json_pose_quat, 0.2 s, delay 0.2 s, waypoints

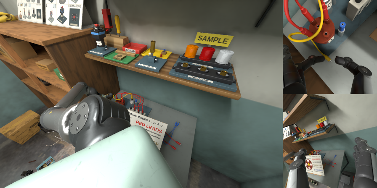R 406 -221 576, 51 86 -7, 80 -50 -34, 126, tips 0 -75 145, 23 74 147, 0 74 147, -23 74 147. L 139 745 102, 45 5 -89, -27 -95 -19, 23, tips 0 21 129, 23 -102 129, 0 -20 131, -23 -103 129. Base. Head 61 43. Camera 90 73 811, 35 64 -68, 88 -48 0
{"right": {"position": [0.406, -0.221, 0.576], "rotation": [0.435, -0.689, -0.248, -0.525], "gripper": 0.126, "thumb": [0.000, -0.075, 0.145], "index": [0.023, 0.074, 0.147], "middle": [0.000, 0.074, 0.147], "ring": [-0.023, 0.074, 0.147]}, "left": {"position": [0.139, 0.745, 0.102], "rotation": [0.062, -0.960, 0.153, -0.226], "gripper": 0.023, "thumb": [0.000, 0.021, 0.129], "index": [0.023, -0.102, 0.129], "middle": [0.000, -0.020, 0.131], "ring": [-0.023, -0.103, 0.129]}, "base": [0.000, 0.000, 0.000], "head": [1.067, 0.752]}

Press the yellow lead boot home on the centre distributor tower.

{"right": {"position": [0.407, -0.221, 0.576]}, "left": {"position": [0.128, 0.759, 0.071], "rotation": [0.050, -0.972, 0.171, -0.151], "gripper": 0.024}, "head": [1.065, 0.751]}
